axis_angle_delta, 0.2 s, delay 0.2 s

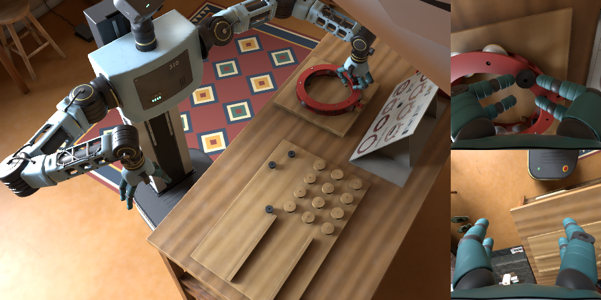R 355 -240 214, 0 0 -100, 0 100 0, 112, tips 19 -66 131, 19 66 131, -19 66 131, -19 -66 131. L 383 629 53, -1 0 -100, 100 9 -1, 27, tips 19 21 109, 19 -22 109, -19 -22 109, -19 22 110. Base. Camera 1030 -386 1248, -49 31 -81, 62 78 -7

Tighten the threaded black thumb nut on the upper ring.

right rotation: 0.78 -0.62 0.00 0.1; thumb: 0.0 0.0 0.0; ring: 0.0 0.0 0.0
left position: 0.0 0.0 0.0; rotation: -0.12 0.14 -0.98 0.5; gripper: 0.7; thumb: 0.0 -0.5 -0.3; index: 0.0 0.8 -0.3; middle: 0.0 0.8 -0.4; ring: 0.0 -0.8 -0.4
base: 0.0 0.0 0.0
